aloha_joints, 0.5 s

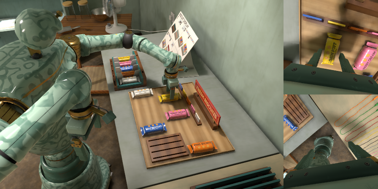R joints 141 57 -98 122 -102 125 -158, 370 -244 314, 0 0 -100, 0 -100 0, 110. L joints 88 45 -84 80 115 -104 90, 573 299 55, 0 0 -100, 38 -93 1, 56. Torso joints 274. Base. Camera 611 -602 838, -16 73 -66, 98 18 -3
[1.537, 0.784, -1.460, 1.401, 2.000, -1.814, 1.566, 0.51, 2.455, 1.003, -1.717, 2.124, -1.777, 2.188, -2.764, 1.00, 0.274, 0.000, 0.000, 0.000]

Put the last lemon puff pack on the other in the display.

[1.498, 0.776, -1.457, 1.381, 1.956, -1.769, 1.536, 0.51, 2.455, 1.002, -1.717, 2.124, -1.777, 2.187, -2.764, 1.00, 0.274, 0.000, 0.000, 0.001]
